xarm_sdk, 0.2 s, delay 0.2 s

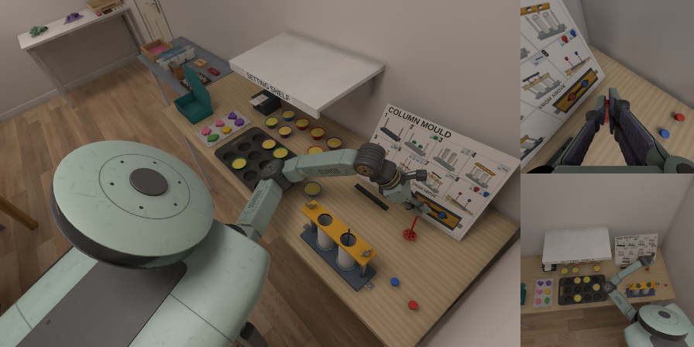R 643 -383 996, 20 -61 -76, -95 -32 0, 4. Base. Camera 49 -368 1764, 49 48 -73, 54 -82 -18
arm.set_servo_cartesian([643.4, -382.8, 995.9, 179.9, -40.2, -71.4])
arm.set_gripper_position(30)
base.move(0.0, 0.0, 0.0)

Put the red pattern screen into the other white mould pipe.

arm.set_servo_cartesian([618.4, -342.8, 1064.0, 180.0, -39.9, -75.7])
arm.set_gripper_position(0)
